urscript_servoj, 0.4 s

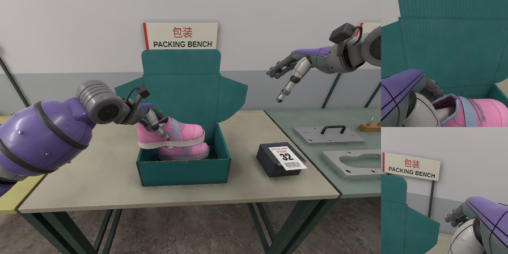R joints 100 59 -46 99 -110 62 -133, 620 -242 338, 32 44 -84, 95 -11 30, 96, tips 15 -12 123, 21 106 124, 4 106 125, -13 107 122. L joints 88 41 -52 105 52 -68 75, 602 77 198, 10 -56 -82, -99 -17 0, 56, tips 15 -11 124, 21 -81 125, 4 -82 125, -12 -79 122. Torso joints 433. Base. Head 0 33. Camera 175 0 486, 84 0 -55, 0 -100 0
servoj([1.7415, 1.0342, -0.8071, 1.7279, -1.9252, 1.0787, -2.3179]) # right
rq_move(0) # right
set_thumb([0.015, -0.012, 0.123]) # right
set_index([0.021, 0.106, 0.124]) # right
set_middle([0.004, 0.106, 0.125]) # right
set_ring([-0.013, 0.107, 0.122]) # right
servoj([1.5320, 0.7151, -0.9031, 1.8262, 0.9141, -1.1864, 1.3052]) # left
rq_move(107) # left
set_thumb([0.015, -0.011, 0.124]) # left
set_index([0.021, -0.081, 0.125]) # left
set_middle([0.004, -0.082, 0.125]) # left
set_ring([-0.012, -0.079, 0.122]) # left
set_torso([0.433])
set_base([0.000, 0.000, 0.0000])
set_head([-0.0034, 0.5793])

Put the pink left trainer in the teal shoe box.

servoj([1.7397, 1.0350, -0.8072, 1.7287, -1.9246, 1.0770, -2.3179]) # right
servoj([1.5483, 0.6286, -0.9279, 1.7480, 0.9664, -1.1451, 1.1864]) # left
rq_move(147) # left
set_thumb([0.016, -0.040, 0.119]) # left
set_index([0.021, -0.064, 0.123]) # left
set_middle([0.005, -0.072, 0.123]) # left
set_ring([-0.012, -0.075, 0.121]) # left
